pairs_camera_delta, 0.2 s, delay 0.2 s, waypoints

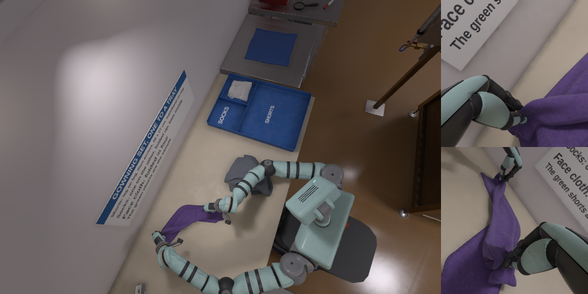R -60 339 1141, -4 38 93, -100 -8 -1, 0, tips 9 39 103, 16 29 100, 3 46 107. L -315 465 1114, -8 26 96, 78 62 -10, 0, tips 13 -31 105, 18 -43 106, 3 -40 105. Base. Camera 1213, -10 -38 -92

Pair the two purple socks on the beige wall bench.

R: position x=+9 y=+16 z=+8 rotation rx=-0.4 ry=+4.0 rz=-2.2 thumb thumb_x=+10 thumb_y=+36 thumb_z=-27 index index_x=-3 index_y=-15 index_z=-11 middle middle_x=+1 middle_y=-18 middle_z=-10 | L: position x=+5 y=+14 z=+9 rotation rx=-3.5 ry=+4.4 rz=-1.4 thumb thumb_x=+6 thumb_y=-44 thumb_z=-30 index index_x=-3 index_y=+29 index_z=-18 middle middle_x=+2 middle_y=+14 middle_z=-9
